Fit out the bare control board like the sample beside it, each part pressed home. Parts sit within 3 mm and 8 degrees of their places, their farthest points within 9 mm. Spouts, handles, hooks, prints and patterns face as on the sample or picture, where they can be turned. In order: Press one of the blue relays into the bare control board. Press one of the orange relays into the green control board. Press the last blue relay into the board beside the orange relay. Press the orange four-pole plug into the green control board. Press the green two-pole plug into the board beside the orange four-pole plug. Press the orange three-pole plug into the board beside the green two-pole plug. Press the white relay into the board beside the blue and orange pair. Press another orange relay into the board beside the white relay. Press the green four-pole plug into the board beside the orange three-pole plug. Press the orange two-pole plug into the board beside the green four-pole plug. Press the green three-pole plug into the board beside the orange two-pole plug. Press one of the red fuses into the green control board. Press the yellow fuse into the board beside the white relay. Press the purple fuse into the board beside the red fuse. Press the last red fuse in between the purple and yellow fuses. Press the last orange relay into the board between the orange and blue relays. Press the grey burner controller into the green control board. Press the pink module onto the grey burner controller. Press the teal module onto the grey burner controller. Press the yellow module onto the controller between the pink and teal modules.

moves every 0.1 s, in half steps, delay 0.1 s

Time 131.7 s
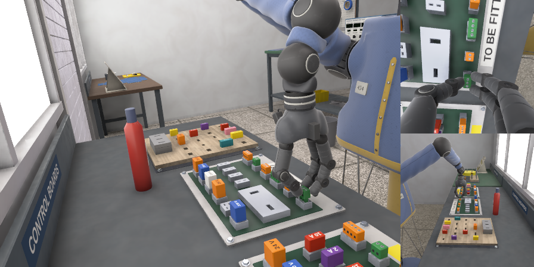C517 R545583403503600501594497533010t500483675i515517677m485516677e535462507

hold
R503512500500500500500
R503520500
R502524501t500524489m500479491
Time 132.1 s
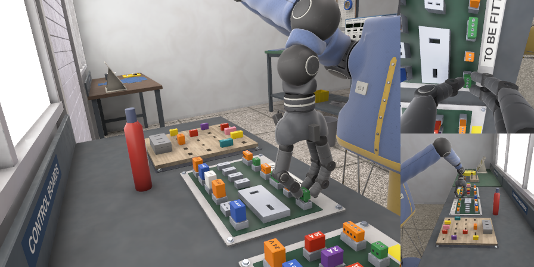C517 R545584403503600501594496533010t500484675i515517677m485516677e535462507

R502526501t500525488i500480492m500480492
R503524500
R502522501
R502518501
R502512501
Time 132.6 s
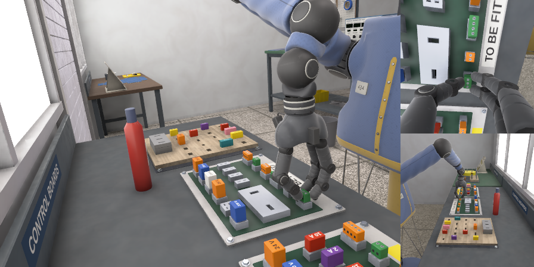C517 R545585403503600501594497533010t500484675i515517677m485516677e534464507

R503506502
R503500502
hold
hold
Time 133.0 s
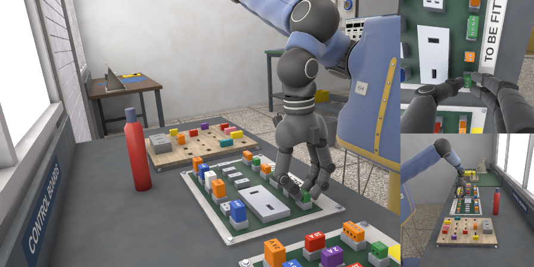C517 R545585403504600501594496533010t500484675i515517677m485516677e534463507

R502498501t500519491i500485494m500484494
Rt500507497i500495498m500495498
R502498501t500499500i500501500m500501500
Rt500498500i500502500m500502500
Rt500498500i500502500m500502500
R503496500
R503488500t500499500i500501500m500501500
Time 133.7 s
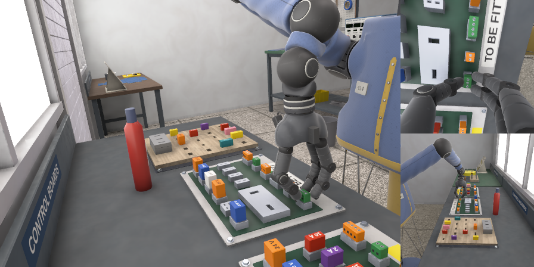C517 R545585403504600501594496533016t500481676i515519678m485519678e534463507

R503478502
R499464516500510500500
R495458535500518500500t500498500i500501500m500501500
R488466567500526500500m500502500e478484570
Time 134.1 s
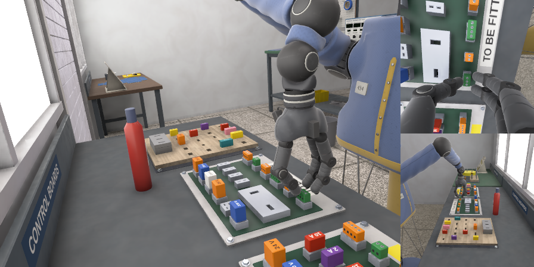C517 R545581404503600501595496531018t500480676i515520678m485520678e535461509

R481482594500530500500t500498500e468490592
R477492610500534500500t500498501e460498606
R477496613502534501500
R477498613502532501500
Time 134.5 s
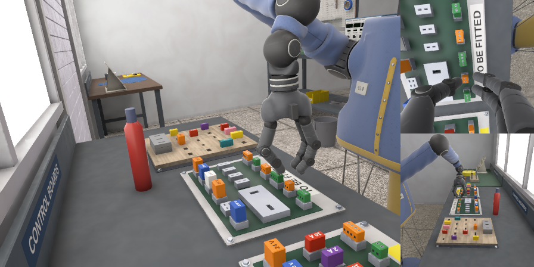C517 R541576422503600499599497510021t500478676i515521678m485521678e529458528

R478498612502532501500i500501500
R478498612503532500500e478506609
R477498613503532500500e486504612
R476498612503532500500e490508612
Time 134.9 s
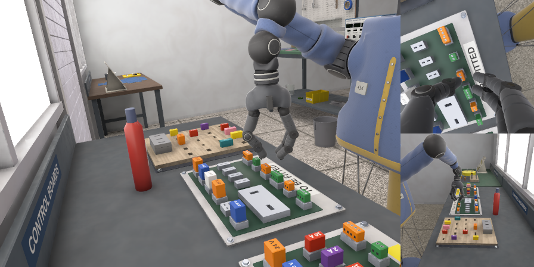C517 R537576446502600499599498487023t500477677i515522678m485521678e523460551

R477498610502532501500e493512612
R477498610502534501500e497512613
R477498610502534501500e503512612
R478498612503532500500e510514612
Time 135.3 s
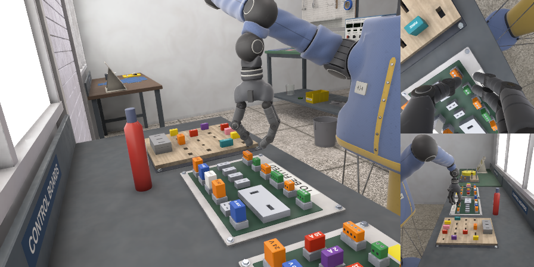C517 R531576470501600498593498463023t500477677i515522678m485521678e522461576

R477496613503532500500e527494612
R478496609503532500500e540480603
R478496609502532501500e539492605
R478498612502532501500e533514611
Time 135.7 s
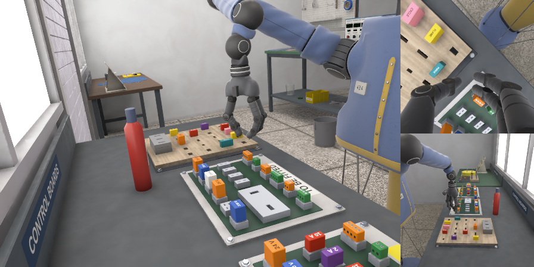C517 R526576494501600498582498443023t500477677i515522678m485522678e527460600

R477498613503532500500e531524609
R477498613504534501500e537522604
R477496610503534502500e556500595
R478496609503532502500e560500593
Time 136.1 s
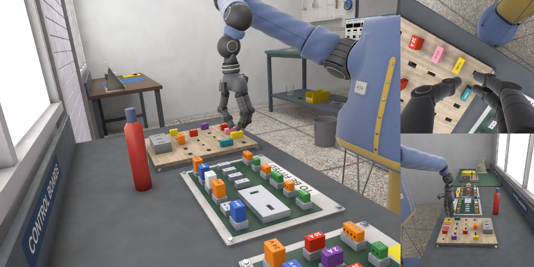C517 R521576518501600498566498425023t500477677i515522678m485522678e535463623

R478494609502532501500e554516594
R478498602503532500500e543532589
R480498591503532500500e538534575
R485502570504528501500e527530555
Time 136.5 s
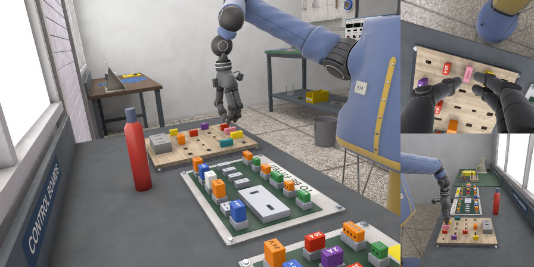C517 R516576540500600498546498411023t500477677i515522678m485522678e547466643

R490506549503524502500e517524539
R494510525503514502500
R500508510
hold
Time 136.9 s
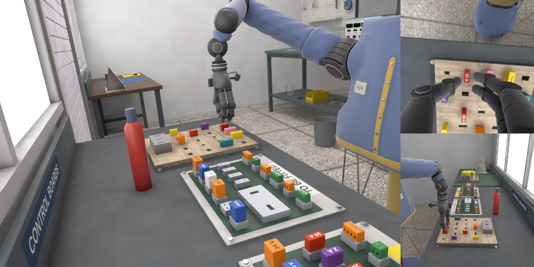C517 R514578552500600499531499405023t500477677i515522678m485522678e551471652

hold
R501498498500500500500
hold
hold
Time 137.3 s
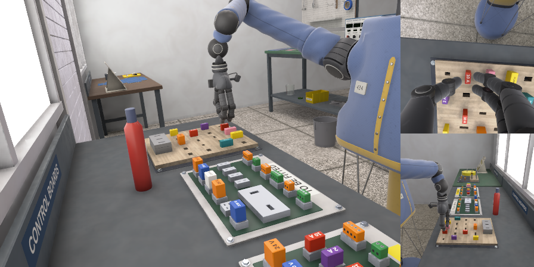C517 R514578553500600500531500405023t500477677i515522678m485522678e551471652

R502506497
R503514495
R502520497
R504520498
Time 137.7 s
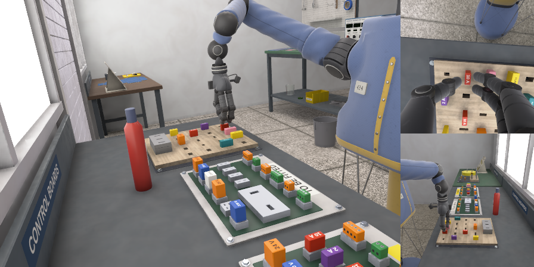C517 R514580552500600500531500405023t500477677i515522678m485522678e550472651

R503516500
R503510500
R501504498
R502500497
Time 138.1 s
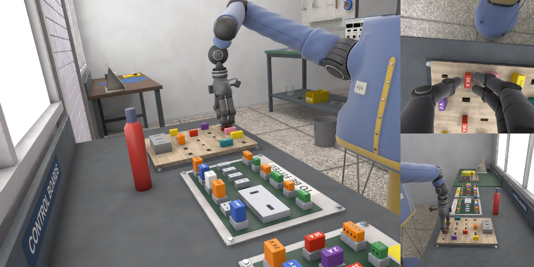C517 R514584552500600500531500405023t500477677i515522678m485522678e549474651

R502498497
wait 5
R502496497
hold
R504498498
hold
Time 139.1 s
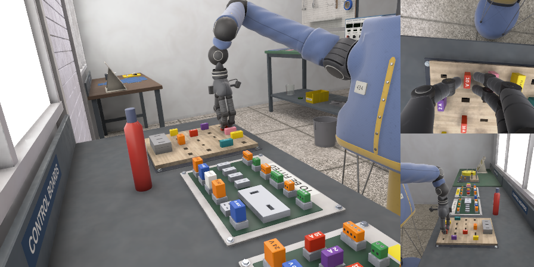C517 R514585552500600500531500405023t500477677i515522678m485522678e548474651

Rt500504500i500497500m500497500
Rt500505500i500496500m500496500
Rt500505500
Rt500505500i500496500m500496500
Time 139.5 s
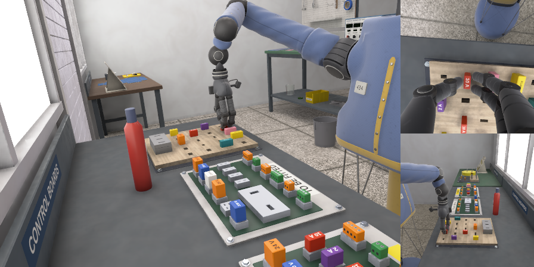C517 R514585552500600500531500405016t500481677i515519678m485519678e548474651

Rt500505500i500496500m500496500
Rt500500499i500499500m500499500
Rt500510496i500494498m500494498
Rt500520491i500486494m500486494
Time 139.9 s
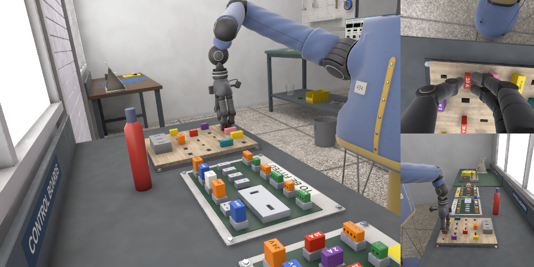C517 R514585552500600500531500405013t500482677i515517678m485517678e548474651

R502496497t500527486i500480491m500480491
R502488497t500525487
R503480500t500525487i500479491m500479491
R503472500e512490504
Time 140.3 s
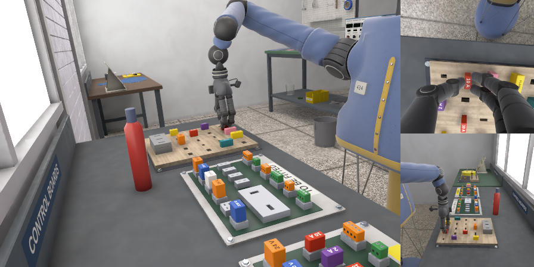C517 R514584552500600500531500405009t500486676i515517677m485517678e549474651

R503466500
R502460497
R502456494
R501462474
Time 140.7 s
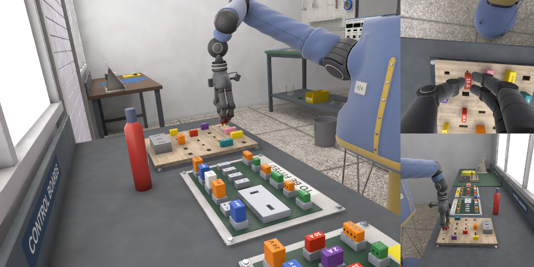C517 R514577552500600500531500405009t500486676i515517677m485517678e551471652

R499472446e481472457
R495486416e463468430
R493494395498500499500e453472416
R492498385e448478410
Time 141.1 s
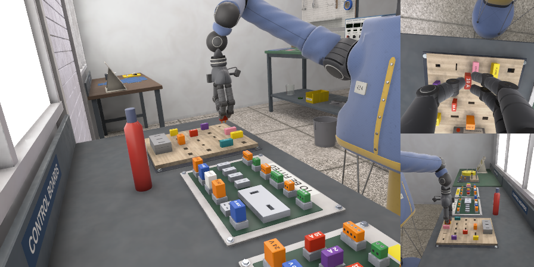C517 R513572539500600500531500405009t500486676i515517677m485517678e547465642

R491498387e452482408
R493498388e455486408
R494498386497500500500e458490407
R494498386e459494408
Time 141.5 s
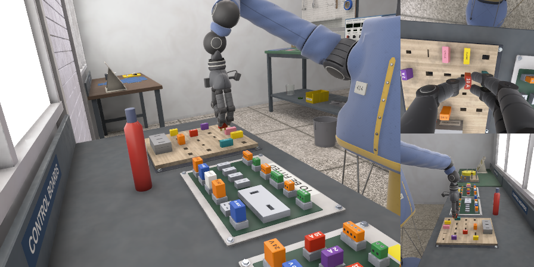C517 R510572516500600500531500405009t500486676i515517677m485517678e537459621

R493498388497500500500e464498409
R493498388e468498407
R493498388497500500500e471500405
R492498385e474502404
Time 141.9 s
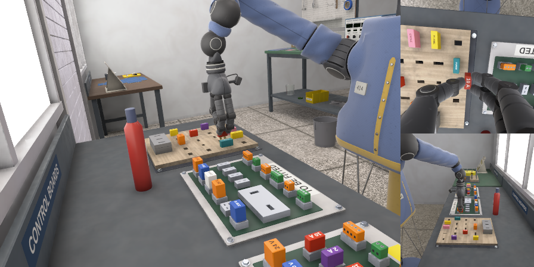C517 R508572489501600499531499405009t500486676i515517677m485517678e528456593

R493498388497500500500e476506405
R494504396497500500500e478510412
R495512413e481516426
R497524442497500500500e481522450
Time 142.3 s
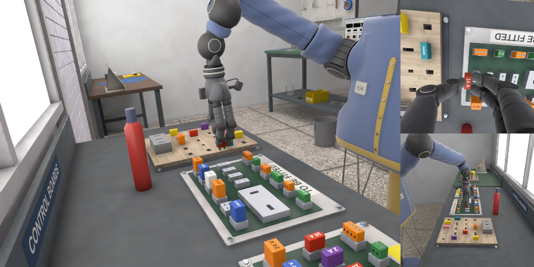C517 R506573470501600498531498405009t500486676i515517677m485517678e525457577

R498530467t500524488m500478490e483524476
R501524488e487518494
R502514497
hold
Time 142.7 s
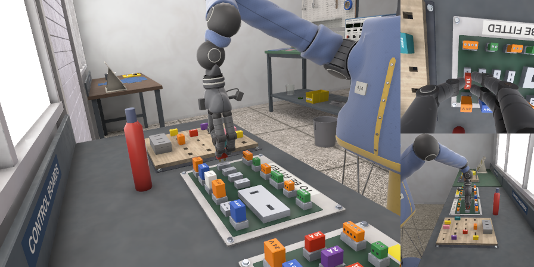C517 R505579464501600497531497405009t500486676i515517677m485516677e522460570

hold
hold
R504502501497500500500
R508506503496500502500
hold
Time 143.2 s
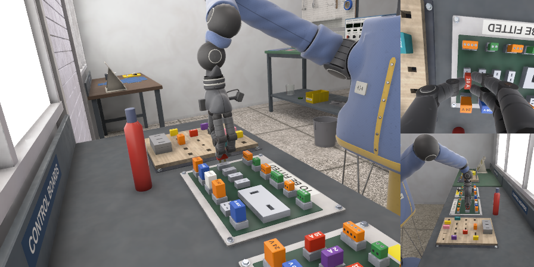C517 R505579464501600496531496405009t500486676i515517677m485516677e521461570

R503502500
R502504497
R502506497
R503506500
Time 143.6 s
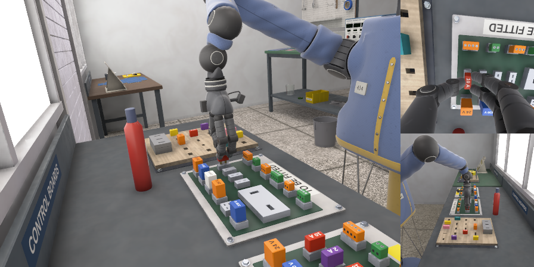C517 R506581464500600495531495405009t500486676i515517677m485516677e521462571

R503508500
hold
hold
hold
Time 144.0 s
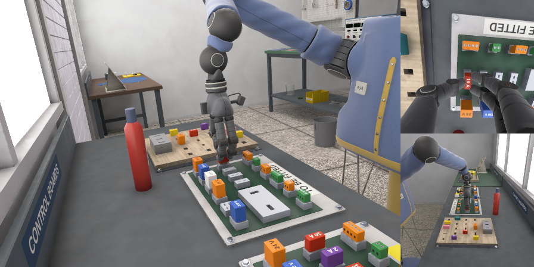C517 R506582464500600495531495405009t500486676i515517677m485516677e520463571

R503512500
R503520500
R503522500
R501522498
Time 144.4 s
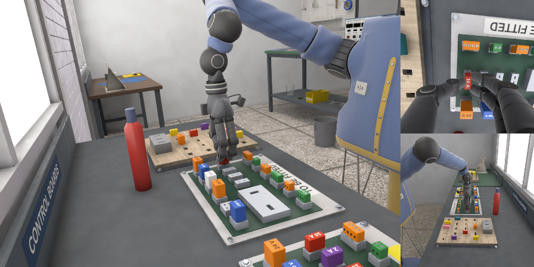C517 R506583464500600495531495405009t500486676i515517677m485516677e520463571

R503522500t500525487i500480492m500480492
hold
R503516500
R503510500
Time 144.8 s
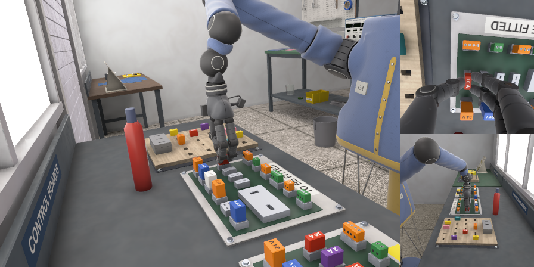C517 R506584464500600495531495405008t500486675i515516677m485516677e519464571

R503506500
R503500500
hold
hold
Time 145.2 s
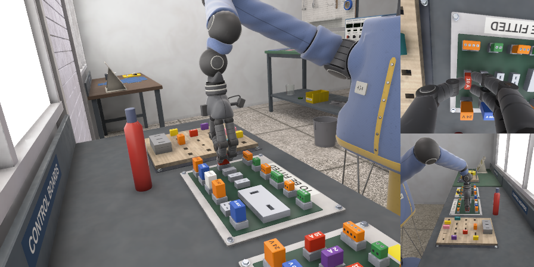C517 R506583464500600495531495405009t500485675i515516677m485516677e520464572

R503498500t500519491i500485494m500484494
R503496500t500507497i500495498m500495498
Rt500499500i500501500m500501500
Rt500498500i500502500m500502500
Rt500497500i500503500m500503500
R502496497
R502488497i500501500e503494500
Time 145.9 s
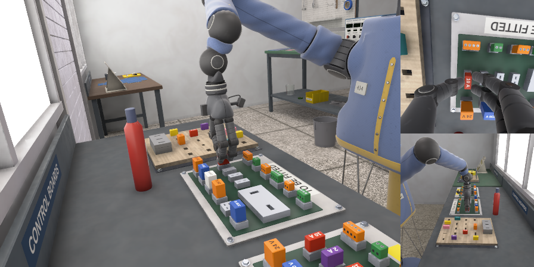C517 R506583464500600495531495405014t500483676i515519678m485519678e520464572

R503476500t500498500e508488503
R502456501t500497500e514478508
R498444510e519474515
R481448538
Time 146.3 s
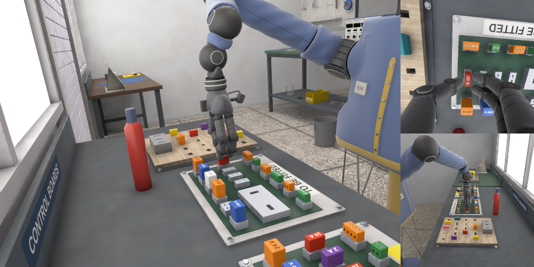C517 R506579464500600495531495405018t500480676i515520678m485520678e522461572

R466466569t500499501
R458482585503500500500t500499501
R457492590e510500566
R457498587e513500565
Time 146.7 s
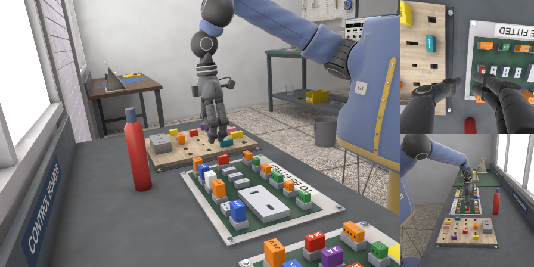C517 R500571477500600495531495405020t500478676i515520678m485521678e525458584

R457496590
R456496591503500502500i500501501
R456496591e512508560
R455498588e514506554
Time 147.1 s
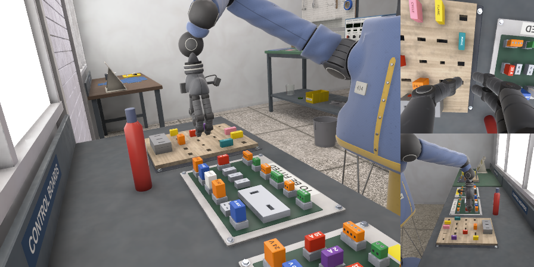C517 R490571496500600496531496405021t500478677i515521678m485521678e528459599

R455498588503500500500e514508554
R457498590e514512554
R458498588503500502500e513512551
R457496590e514510546
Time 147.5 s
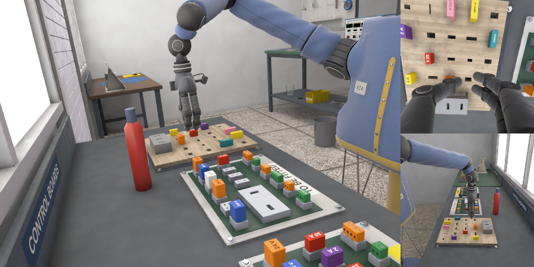C517 R480571515501600497531497405021t500478677i515522679m485521678e532460611

R457496590e514510544
R457496590503500500500
R455498588
R459504583503500502500
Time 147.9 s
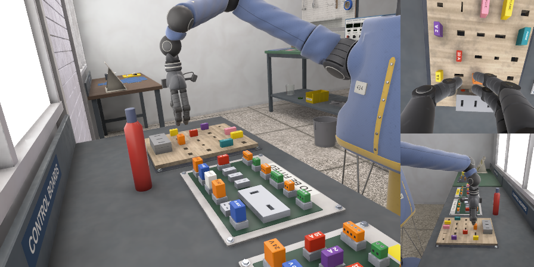C517 R471571535500600498531498405021t500478677i515522679m485521678e535462622

R463512577e506514526
R476524552
R488530524
R497526508504500501500
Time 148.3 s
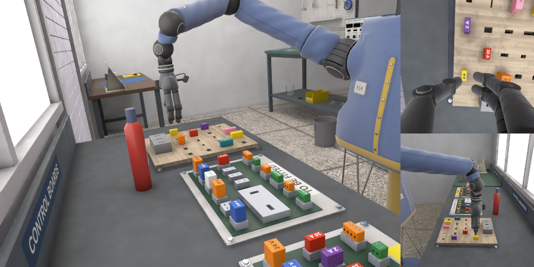C517 R463574550500600499531499405021t500478677i515521679m485521678e537465629

R502514501
R504504498
hold
hold
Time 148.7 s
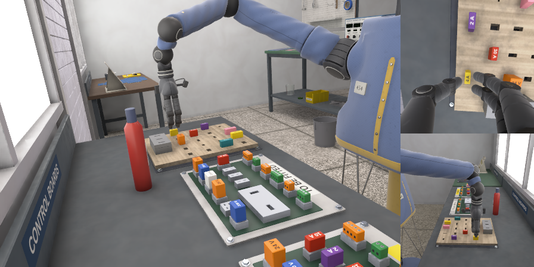C517 R462578551500600500531500405021t500478677i515521679m485521678e536466628

hold
R501506496497502500500
R501516496
R501522498
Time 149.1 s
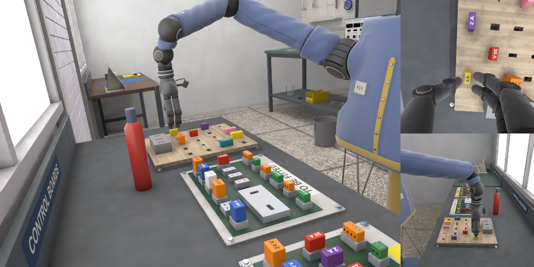C517 R462579551500600500531500405021t500478677i515521679m485521678e536467629

R504520498
R504516498
R504510498
R501504498
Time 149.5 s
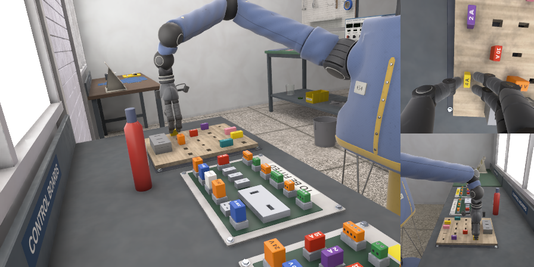C517 R462584551500600499530499405021t500478677i515521679m485521678e535470630

hold
hold
hold
Rt500505500i500494500m500496501
hold
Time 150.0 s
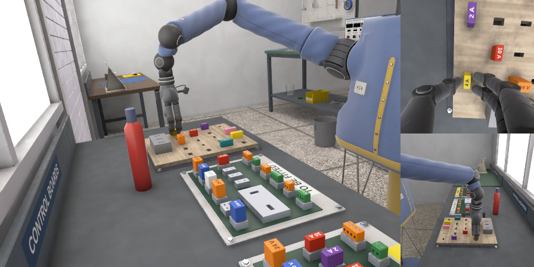C517 R462585551500600499530499405021t500478677i515521679m485520678e534470630

Rt500505500i500494500m500495500
Rt500505500i500494500m500494500
Rt500505498i500495498m500495498
Rt500515493i500488495m500488495
Rt500524487i500481491m500481491
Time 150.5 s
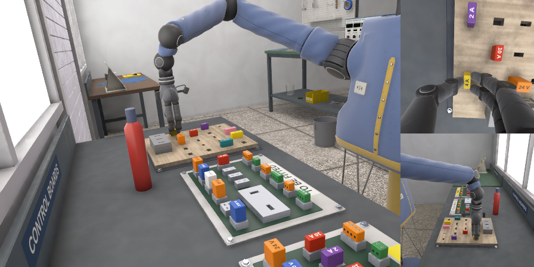C517 R462585551500600499530499405011t500482677i515516679m485516679e534470630

Rt500527486i500479490m500479490
R503492500i500478490
R503486500m500479491
R504476498e505488493
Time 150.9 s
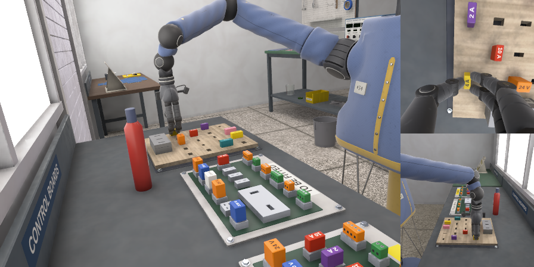C517 R462584551500600499530499405009t500484676i515515678m485515678e534470630

R504468498
R504460498
R503456500
R506456487500490500500
